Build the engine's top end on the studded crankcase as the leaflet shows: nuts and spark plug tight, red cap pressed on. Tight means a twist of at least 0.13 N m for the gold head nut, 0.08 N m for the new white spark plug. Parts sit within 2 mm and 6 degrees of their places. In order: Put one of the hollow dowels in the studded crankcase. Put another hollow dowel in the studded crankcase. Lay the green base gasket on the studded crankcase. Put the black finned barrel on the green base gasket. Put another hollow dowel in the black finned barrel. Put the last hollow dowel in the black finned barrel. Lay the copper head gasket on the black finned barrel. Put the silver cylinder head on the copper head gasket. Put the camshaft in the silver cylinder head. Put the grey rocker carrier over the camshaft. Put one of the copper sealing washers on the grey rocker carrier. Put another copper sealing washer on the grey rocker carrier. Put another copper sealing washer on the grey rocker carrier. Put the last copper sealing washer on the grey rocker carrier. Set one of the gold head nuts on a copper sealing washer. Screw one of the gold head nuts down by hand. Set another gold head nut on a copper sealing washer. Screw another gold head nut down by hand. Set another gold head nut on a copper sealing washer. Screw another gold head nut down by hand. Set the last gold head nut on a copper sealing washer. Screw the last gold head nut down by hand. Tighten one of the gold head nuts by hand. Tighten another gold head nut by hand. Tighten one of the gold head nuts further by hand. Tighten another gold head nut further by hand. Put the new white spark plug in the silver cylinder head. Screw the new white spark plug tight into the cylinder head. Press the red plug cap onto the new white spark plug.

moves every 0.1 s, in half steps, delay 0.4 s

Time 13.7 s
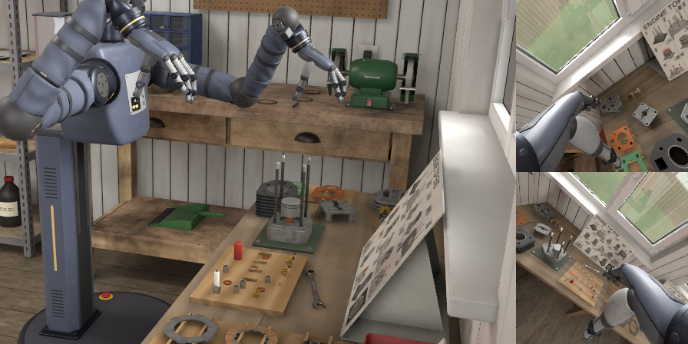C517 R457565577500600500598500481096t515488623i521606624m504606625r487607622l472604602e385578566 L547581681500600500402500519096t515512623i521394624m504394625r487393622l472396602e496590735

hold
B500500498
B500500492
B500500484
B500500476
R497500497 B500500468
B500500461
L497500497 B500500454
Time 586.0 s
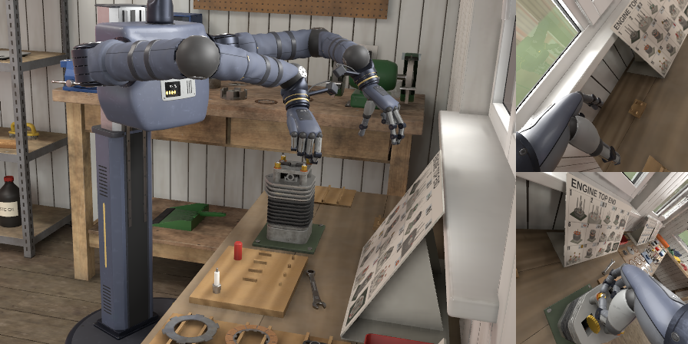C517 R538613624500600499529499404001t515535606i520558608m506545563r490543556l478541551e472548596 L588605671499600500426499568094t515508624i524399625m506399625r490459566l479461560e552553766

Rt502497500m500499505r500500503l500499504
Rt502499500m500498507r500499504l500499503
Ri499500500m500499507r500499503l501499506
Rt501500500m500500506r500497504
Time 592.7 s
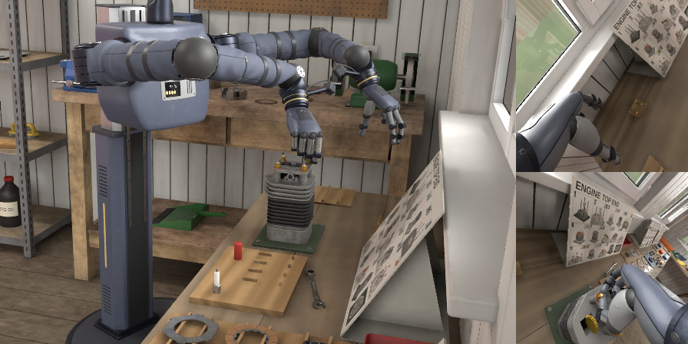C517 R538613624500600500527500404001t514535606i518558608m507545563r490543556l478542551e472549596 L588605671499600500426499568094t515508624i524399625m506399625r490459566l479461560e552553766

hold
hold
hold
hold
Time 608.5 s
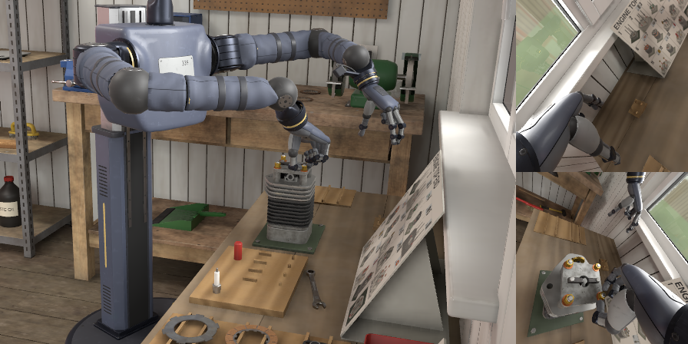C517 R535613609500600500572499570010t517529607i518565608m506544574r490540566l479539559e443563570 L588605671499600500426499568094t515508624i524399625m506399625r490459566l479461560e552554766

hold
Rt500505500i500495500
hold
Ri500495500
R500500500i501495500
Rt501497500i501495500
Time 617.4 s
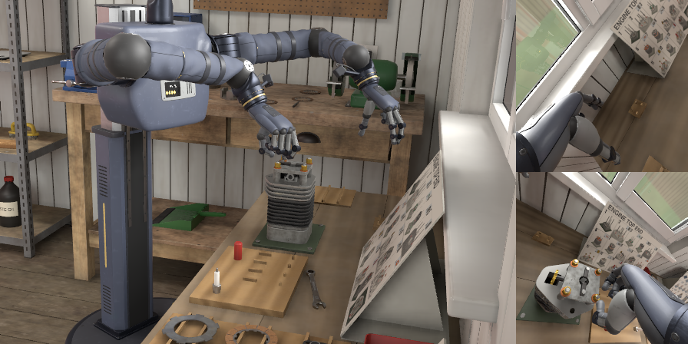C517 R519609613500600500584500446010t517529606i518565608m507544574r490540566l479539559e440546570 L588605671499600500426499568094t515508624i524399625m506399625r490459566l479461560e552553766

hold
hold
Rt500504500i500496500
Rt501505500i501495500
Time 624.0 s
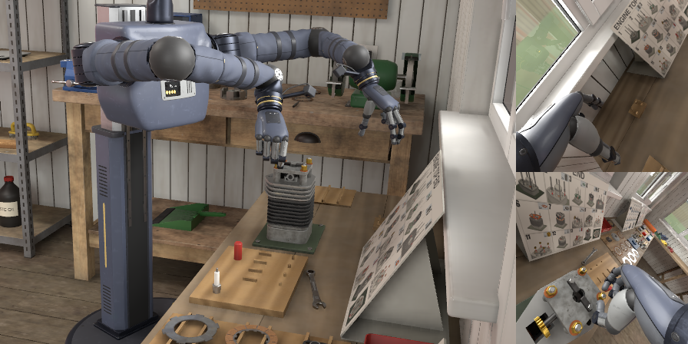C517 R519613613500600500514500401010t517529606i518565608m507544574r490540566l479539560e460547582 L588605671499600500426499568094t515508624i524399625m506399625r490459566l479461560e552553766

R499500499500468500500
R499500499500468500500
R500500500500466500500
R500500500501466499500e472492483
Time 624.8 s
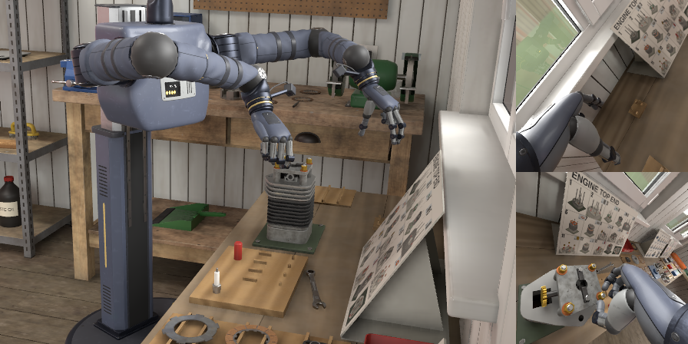C517 R519613613500600500558500419010t517529606i518565608m507544574r490540566l479539560e450545575 L588605671499600500426499568094t515508624i524399625m506399625r490459566l479461560e552553766

hold
hold
hold
hold
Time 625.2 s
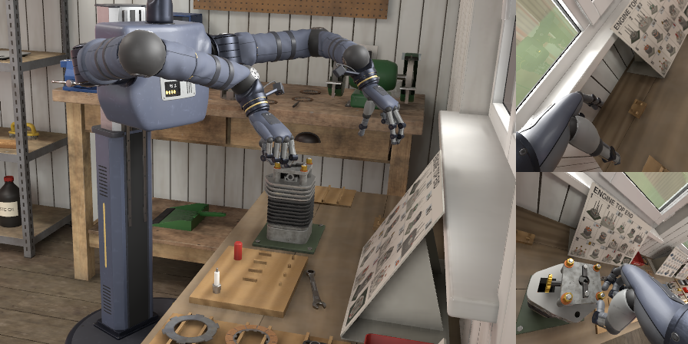C517 R518613612500600500572500431010t517529606i518565608m507544574r490540566l479539560e446544573 L588605671499600500426499568094t515508624i524399625m506399625r490459566l479461560e552553766

Rt500505500i500495500
hold
Ri500495500
Rt501500500i501495500
Rt501497500i501495500
Rt501501498i501497498
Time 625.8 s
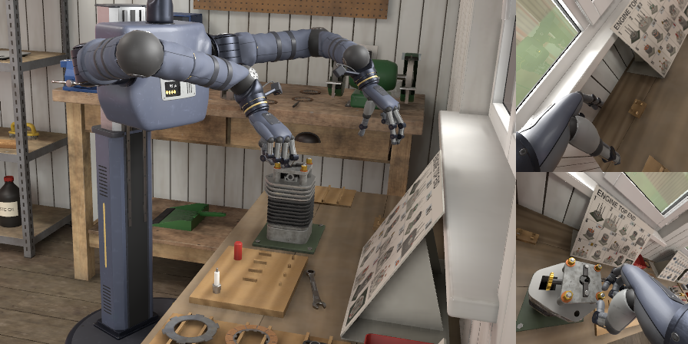C517 R518613612500600500573500432007t517531606i518562608m507544574r490540566l479539560e446544573 L588605671499600500426499568094t515508624i524399625m506399625r490459566l479461560e552553766

Rt501510495i502491494m500500497r500500498l500501498
Rt502517491i503485489r500500497l501500497
Rt502518491i503484489m500500497l501501497
Rt502519490i503481488m500500497r500500497l501501497
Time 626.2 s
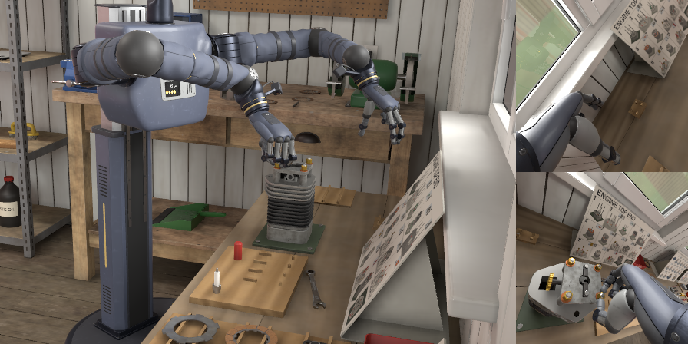C517 R519613612500600500573500432005t518531606i519558608m507544574r490540566l479539560e446544573 L588605671499600500426499568094t515508624i524399625m506399625r490459566l479461560e552553766

Rm500500497r500500497
Rm500500497l500500498
Ri504481487m500500497r500500497l500500498
hold
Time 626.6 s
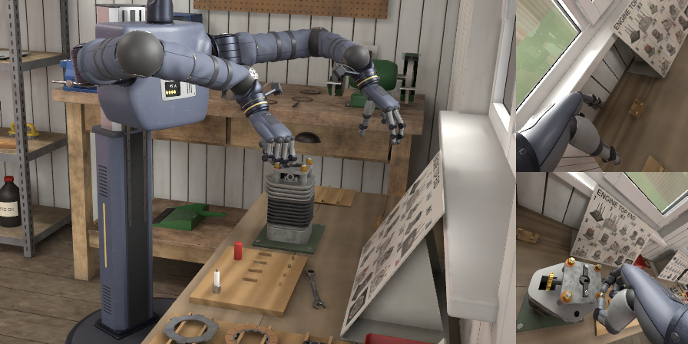C517 R519613612500600500573500432002t518534606i519558608m507544571r490540562l479540556e446544573 L588605671499600500426499568094t515508624i524399625m506399625r490459566l479461560e552553766

Rm500500497r500501497l500501498
hold
Rm500500497l500501498
R499502501500506500500m500501498r499501499
R499502501500518500500
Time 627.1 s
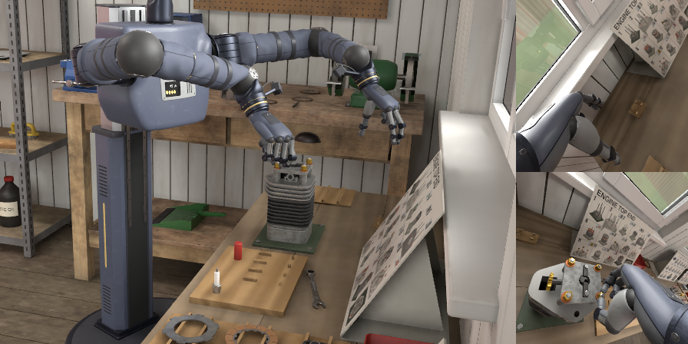C517 R519613612500600500573500432002t517534606i518558608m507544566r491541558l479541553e446544573 L588605671499600500426499568094t515508624i524399625m506399625r490459566l479461560e552553766

R499502501500526500500
R499502501500528500500r500501499
R499502501500528500500
R500502500500528500500e522500514
R500502500500530500500
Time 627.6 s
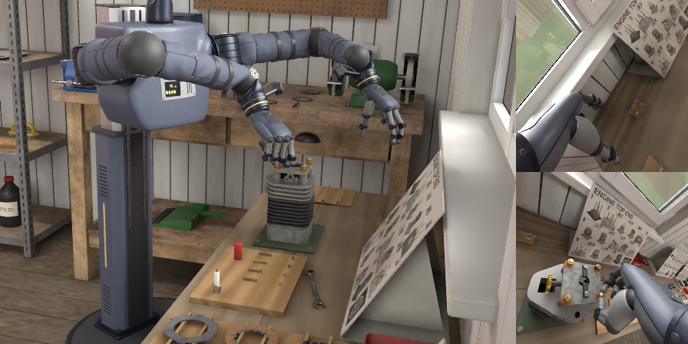C517 R519613613500600500567500426002t516534606i518558608m507545563r490542557l478541551e448545574 L588605671499600500426499568094t515508624i524399625m506399625r490459566l479461560e552553766

R500500500500530500500
R501500501501528501500
R501500501501528501500
R501500501500528500500e522502517
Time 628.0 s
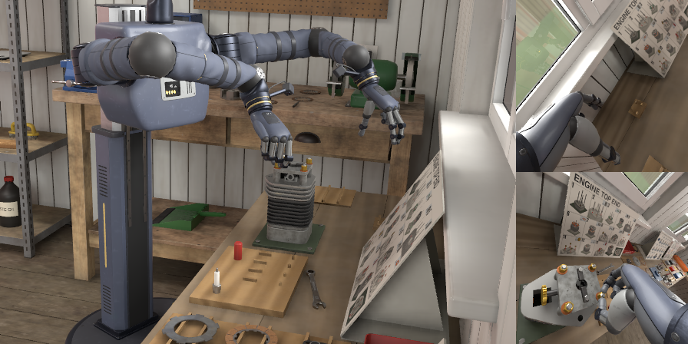C517 R518613613501600500550499413002t515534606i518557608m507545563r490542556l478541551e453545577 L588605671499600500426499568094t515508624i524399625m506399625r490459566l479461560e552553766

R501502501500528500500
R501502501500530500500
R501500501500530500500t507518489r500501500
R500500503500528500500e518498516
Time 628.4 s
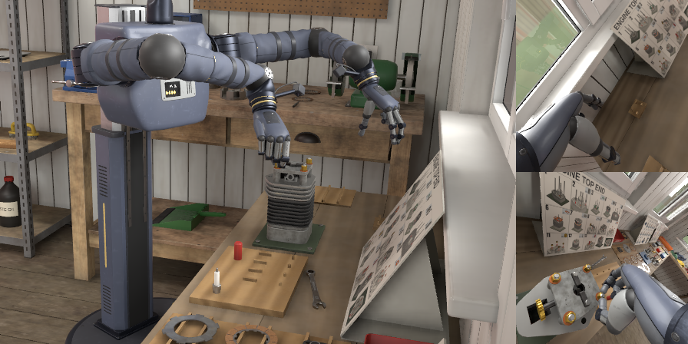C517 R518613613500600500530500404001t514535606i518557608m507545563r490542556l478541551e457546580 L588605671499600500426499568094t515508624i524399625m506399625r490459566l479461560e552553766

R500502503500528500500e518480522
R500502503500522500500
R501500501500512500500
hold
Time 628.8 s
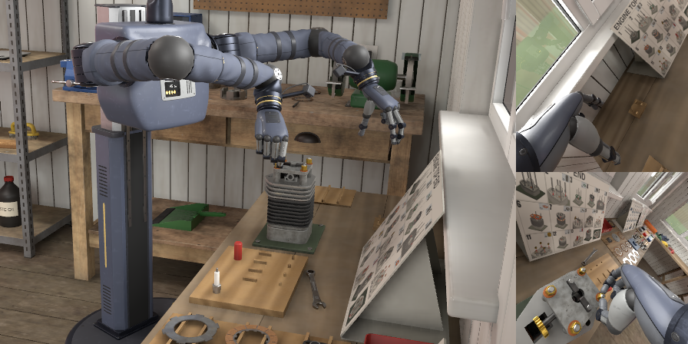C517 R518613613500600500508500400001t514535606i518557608m507545563r490543556l478541551e461547583 L588605671499600500426499568094t515508624i524399625m506399625r490459566l479461560e552553766

hold
hold
Rt508519488i504483488
hold
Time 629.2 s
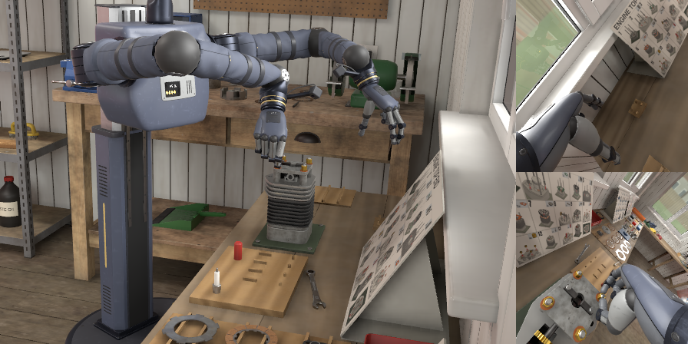C517 R518613613500600499496499400001t514534606i518557608m507545563r490543556l478541551e463545586 L588605671499600500426499568094t515508624i524399625m506399625r490459566l479461560e552553766

hold
Rt505510495i502490495
Rt499500500i500499500
Rt500498500i500501500
R501502501t500496501i499503500
R500502500t500495501i499504500
Rt501495500i499507499m500499503r500499502l500499501
Rt502498499m500499506r500500504l501497503
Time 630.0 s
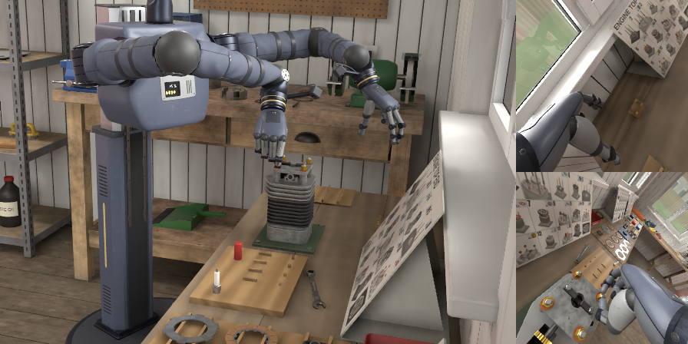C517 R518613613501600499495499400002t513534606i519557609m507545563r490543556l478541551e463545586 L588605671499600500426499568094t515508624i524399625m506399625r490459566l479461560e552553766

Rt503500499r500498506l500498505
Rt503501500i500501500m499500506r500499503
Rm499500505r500500502l500500502
Ri500499500m500500504r500500502l501500502
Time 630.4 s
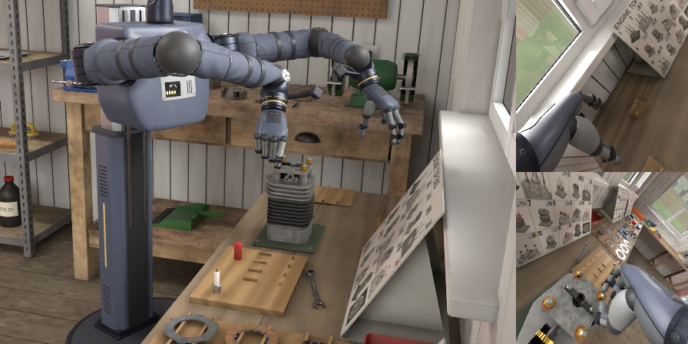C517 R519613613500600500495500400010t514529607i518563608m507544565r490542557l478541552e463545586 L588605671499600500426499568094t515508624i524399625m506399625r490459566l479461560e552553766

hold
Rm500500502r500500502
Rm500500501r500500502l500500502
hold
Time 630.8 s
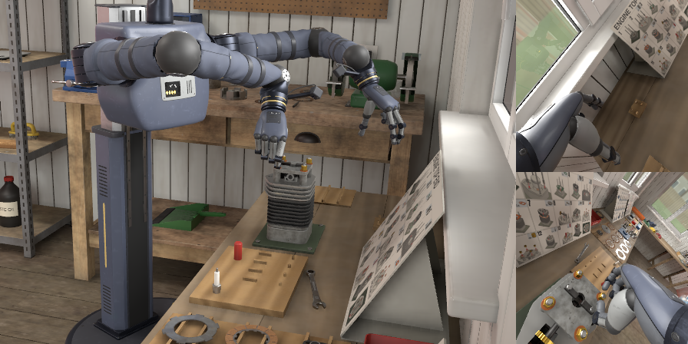C517 R519613613500600500495500400010t517529606i518565608m506543572r490542562l478539556e463545586 L588605671499600500426499568094t515508624i524399625m506399625r490459566l479461560e552553766

hold
Rr500499501l500500501
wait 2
R500482500e496480502
R500466500500496500500e494472503
R499470504500486500500
R500484506500474500500
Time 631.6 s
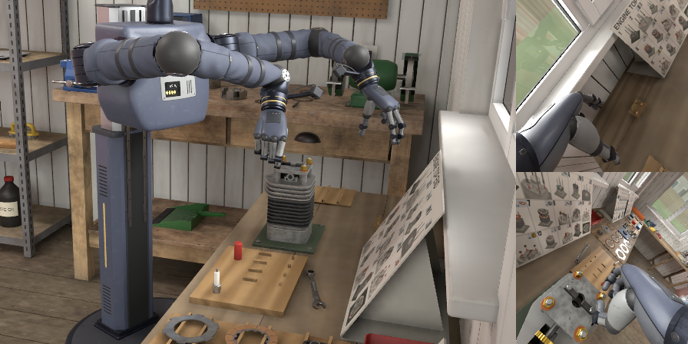C517 R518613613500600500495500400010t517529606i518565607m506543574r490541566l479539560e463545586 L588605671499600500426499568094t515508624i524399625m506399625r490459566l479461560e552553766

R502492507500466500500
R502496507500464500500
R502496507500464500500
R502496507500462500500
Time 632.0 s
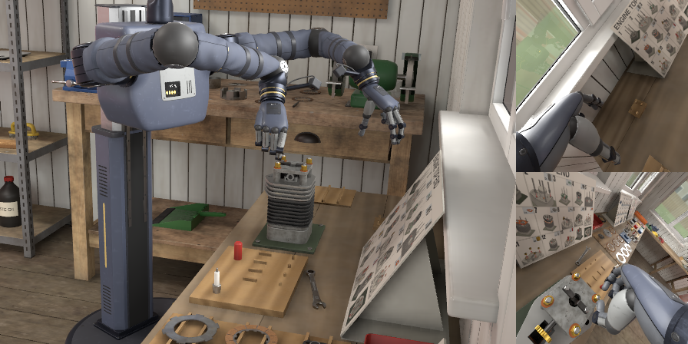C517 R519608614500600500506500400010t517529606i518565607m506543574r490541566l479539560e461541585 L588605671499600500426499568094t515508624i524399625m506399625r490459566l479461560e552553766

R502496507500462500500
R502498507500464500500
R502498507500464500500e478492486
R502496507500462500500
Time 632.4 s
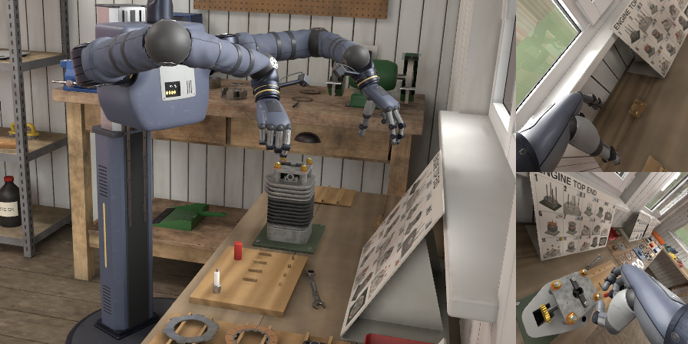C517 R519607615500600500534500406010t517529606i518565607m506543574r490541566l479539560e457539582 L588605671499600500426499568094t515508624i524399625m506399625r490459566l479461560e552553766

R502496507500462500500
R503496508501462499500
R502496507501464499500
R502498507500464500500
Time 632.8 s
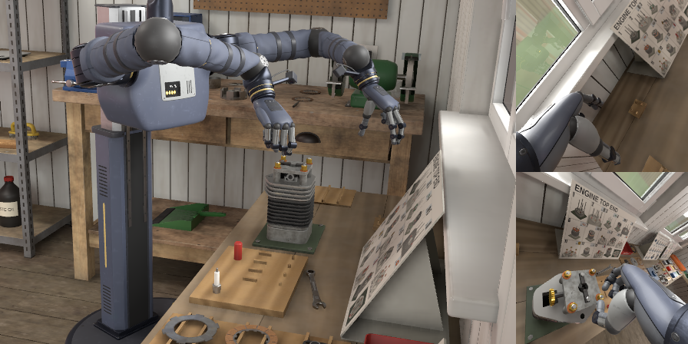C517 R520606617500600499560499420010t517529606i518565607m506543574r490541566l479539560e452538579 L588605671499600500426499568094t515508624i524399625m506399625r490459566l479461560e552553766

R500498508501464501500e477498487
R500496508500462500500
R502496507500462500500
R502498507500464500500
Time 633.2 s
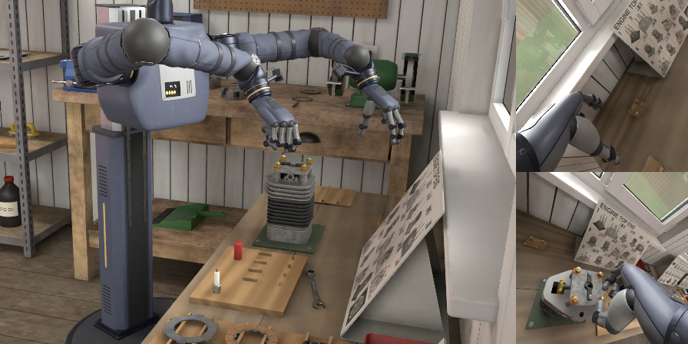C517 R520605619500600500580499440010t517529606i518565607m506543574r490541566l479539560e447539575 L588605671499600500426499568094t515508624i524399625m506399625r490459566l479461560e552553766

R503498506501464499500
R503498508501462499500
R502498507500462500500
R502500507500464500500e484498494
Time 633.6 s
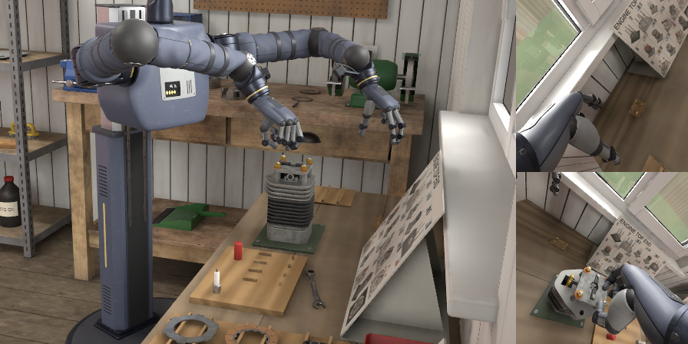C517 R521605620500600499594500465010t517529606i518565607m506543574r490541566l479539560e442539572 L588605671499600500426499568094t515508624i524399625m506399625r490459566l479461560e552553766

R502500507501464501500
R503500508500462500500
R503500508501462499500
R502500507500464500500
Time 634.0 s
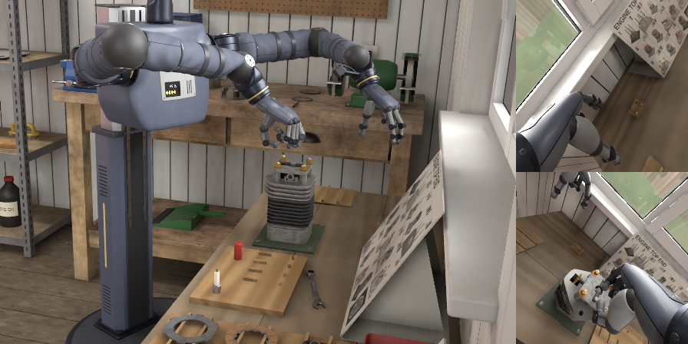C517 R521605622500600499600500494010t517529606i518565607m506543574r490541566l479539560e438541570 L588605671499600500426499568094t515508624i524399625m506399625r490459566l479461560e552553766

R500500506500464500500
R502502507500462500500
R503504508500462500500
R503504508500462500500
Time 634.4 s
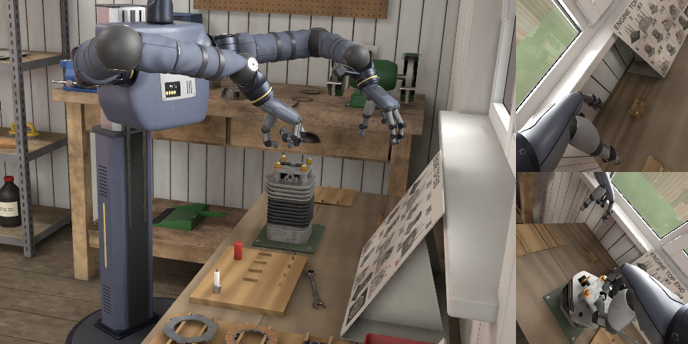C517 R522605624500600500597500522010t517529606i518564607m506543574r490541566l479539560e436542569 L588605671499600500426499568094t515508624i524399625m506399625r490459566l479461560e552554766

R502504507500462500500
R502506507500462500500
R502506507500464500500
R502506507500464500500e517522505
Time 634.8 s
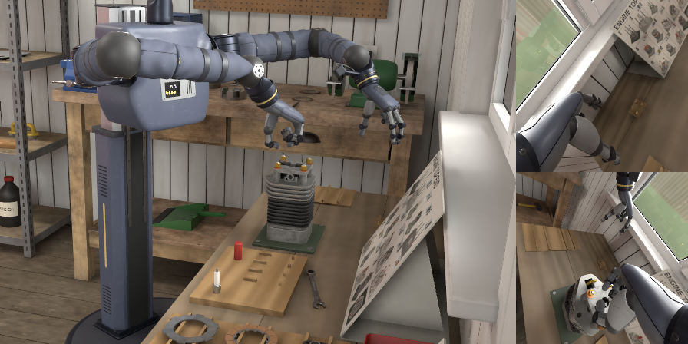C517 R523605626500600500587500549010t517529606i518565607m506543574r490541566l479539560e437546568 L588605671499600500426499568094t515508624i524399625m506399625r490459566l479461560e552554766

R502506507500464500500
R502506507500466500500
R502506504500474500500
R500506503500484500500
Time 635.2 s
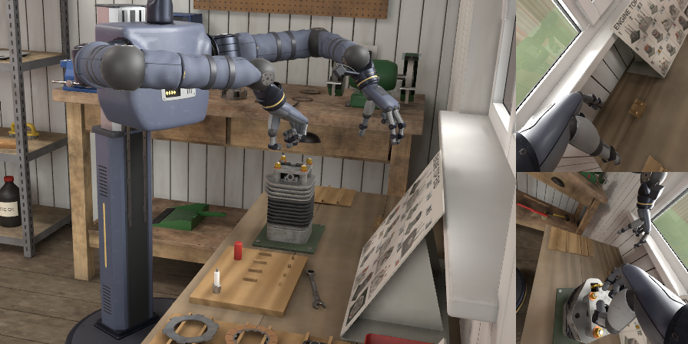C517 R523606627500600500570500572010t517529606i518564607m506543574r490541566l479539560e440552568 L588605671499600500426499568094t515508624i524399625m506399625r490459566l479461560e552553766

hold
R499500501500498500500
hold
hold
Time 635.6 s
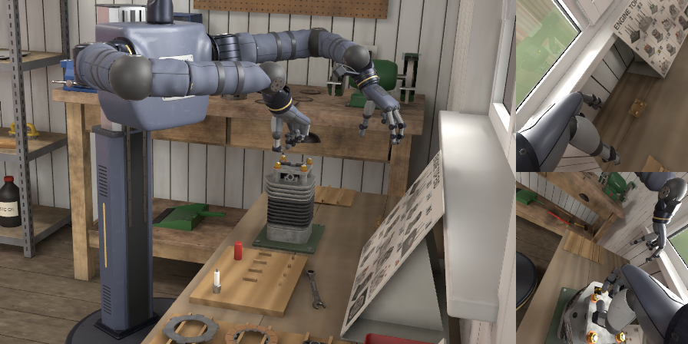C517 R523608628500600500554500584010t517529606i518564607m506543574r490541566l479539560e443556570 L588605671499600500426499568094t515508624i524399625m506399625r490459566l479461560e552553766

R500510500500498500500
R500520500500496500500
R500524500500496500500
R500522500
R500514500
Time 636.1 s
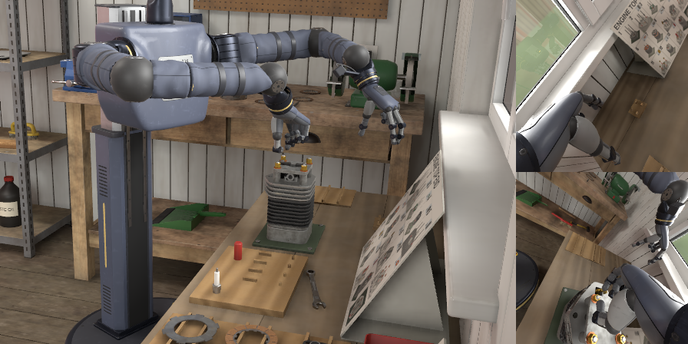C517 R523608628500600500553500585010t517529606i518564607m506543574r490541566l479539560e443557570 L588605671499600500426499568094t515508624i524399625m506399625r490459566l479461560e552553766

hold
hold
hold
Rt500505500i500495500
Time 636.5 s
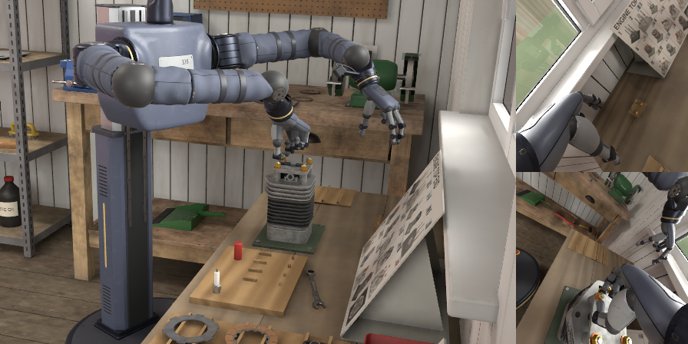C517 R523613628500600500551500586010t517529606i518564607m506543574r490541566l479539560e444560570 L588605671499600500426499568094t515508624i524399625m506399625r490459566l479461560e552553766

hold
hold
Rt500501500i500495500
Rt500497500
Rt501504497i501494497m500500499r500500499l500501499
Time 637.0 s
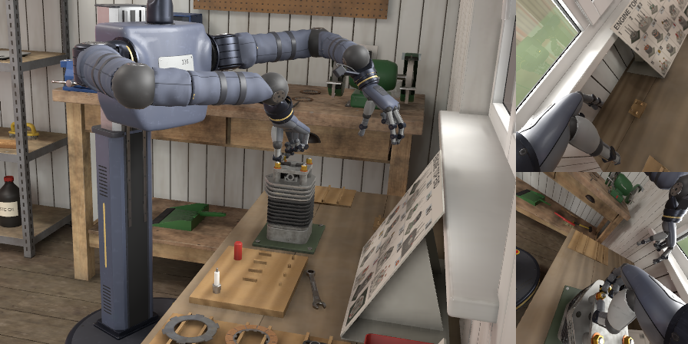C517 R523613628500600500551500586005t517533607i518561608m506543574r490541566l479539560e444560570 L588605671499600500426499568094t515508624i524399625m506399625r490459566l479461560e552553766

Rt502512493i503488492m500500497r500500497l501500497
Rt502516491i503486490
Rt502514492m500500497r500500497l501501497
Rt501515491i501484489m500500497r500500497l501500497
Rt502516491m500500497
